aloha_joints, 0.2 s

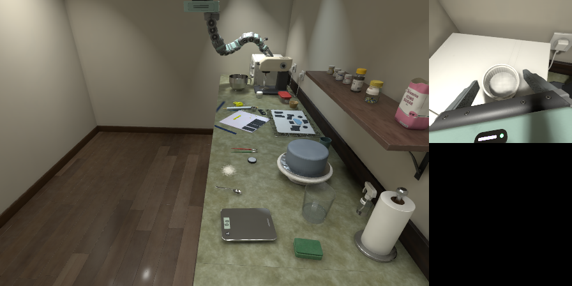R joints -3 9 -29 29 -38 -33 139, 733 225 1228, 62 35 -70, 49 -87 0, 110. Torso joints 588. Base. Camera 303 -2625 1727, -5 86 -50, 100 6 0
[-0.044, 0.166, -0.511, 0.508, -0.669, -0.568, 2.430, 1.00, 0.588, 0.000, 0.000, 0.000]

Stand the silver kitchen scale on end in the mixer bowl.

[-0.128, 0.179, -0.498, 0.551, -0.732, -0.614, 2.384, 1.00, 0.588, 0.000, 0.000, 0.000]
